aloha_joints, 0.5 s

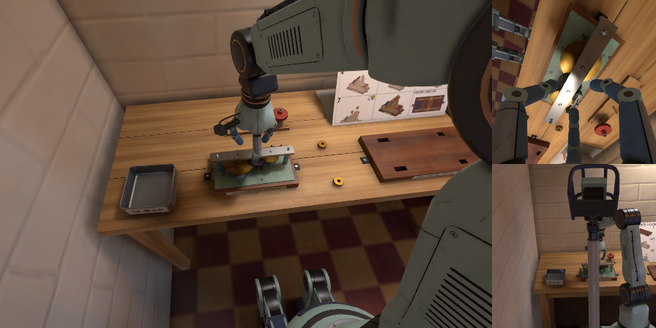R joints -18 7 105 -4 57 22, 407 131 123, 1 0 -100, 100 -3 1, 57, tips 0 -37 147, 32 18 147, -32 18 147. Torso joints 158. Base. Camera 52 200 575, 55 -8 -83, -14 -99 0
[-0.317, 0.123, 1.831, -0.070, 0.996, 0.382, 0.40, 0.000, -0.037, 0.147, 0.032, 0.018, 0.147, -0.032, 0.018, 0.147, 0.158, 0.000, 0.000, 0.000]

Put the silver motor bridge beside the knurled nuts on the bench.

[-0.319, 0.149, 1.853, -0.072, 0.947, 0.368, 0.40, 0.000, -0.037, 0.147, 0.032, 0.019, 0.147, -0.032, 0.019, 0.147, 0.158, 0.000, 0.000, 0.000]
